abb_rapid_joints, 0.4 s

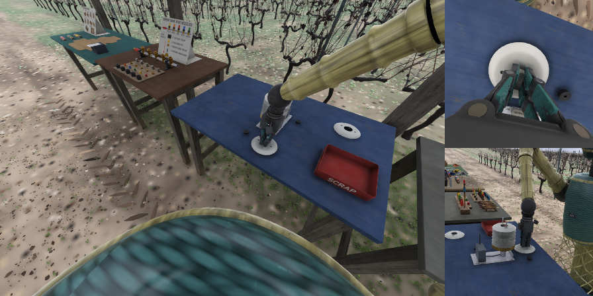R joints 135 6 37 110 -45 -43 77, 650 34 42, 0 0 -100, 28 96 0, 11. Torso joints 513. Base. Camera 121 30 558, 60 26 -76, 40 -92 0
MoveAbsJ [135.0,6.2,36.7,110.2,-45.3,-42.8,77.4], vmax, fine, tool0;
g_MoveTo 11.1;
Set_torso [512.8];
Set_base [0.0,0.0,0.0];

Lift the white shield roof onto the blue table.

MoveAbsJ [134.8,6.1,36.6,110.2,-45.4,-42.5,77.4], vmax, fine, tool0;
g_MoveTo 0.3;
Set_base [0.1,0.0,0.0];
